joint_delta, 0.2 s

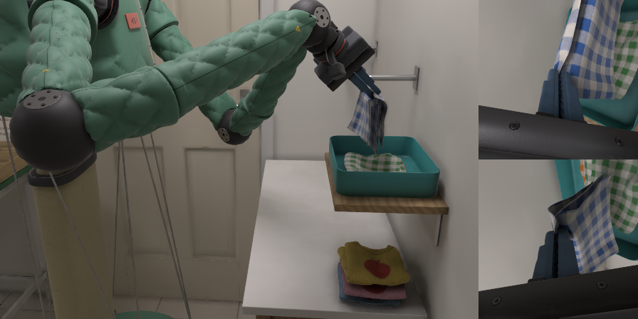R joints 39 66 -35 123 58 -62 -49, 761 -357 1271, 68 28 -68, -71 0 -71, 3. L joints 36 -11 -38 107 4 -94 127, 766 -240 1271, 65 -37 -66, -71 0 -70, 3. Torso joints 915. Base. Camera 586 -1347 1477, -10 93 -34, 99 10 -2

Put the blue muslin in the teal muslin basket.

R516474491464496495482498 L512499511465506523488497 B500500500
